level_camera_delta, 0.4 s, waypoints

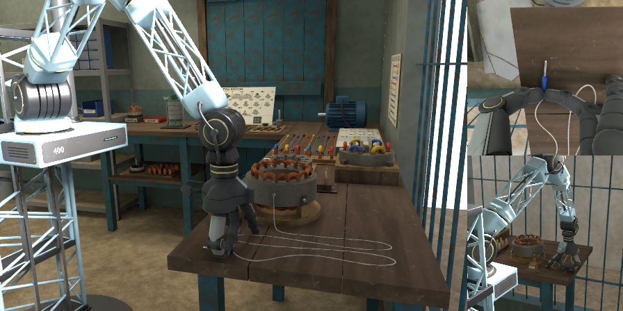R -25 400 793, 1 100 0, 35 -1 94, 0, tips 0 -14 158, 30 116 164, 0 9 160, -30 115 165. Base. Camera 406, -1 22 98, 100 3 0

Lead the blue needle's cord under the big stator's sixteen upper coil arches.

R499489499499500500500t500502499i500491506m500495498r500491506
